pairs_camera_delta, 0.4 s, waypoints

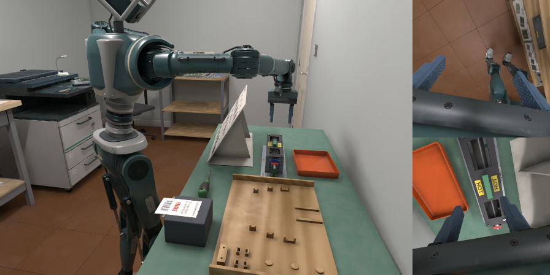R 304 -73 1164, 1 94 35, -97 -8 24, 60. L -269 -326 1616, 1 94 35, 62 27 -74, 110. Base. Camera 532, -1 -94 -35

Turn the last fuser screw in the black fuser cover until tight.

R: position x=+0 y=-2 z=-6 rotation rx=-0.2 ry=+0.0 rz=+0.1 | L: position x=+0 y=+0 z=+0 | base forward=+0 left=+0 turn_left=+0.0
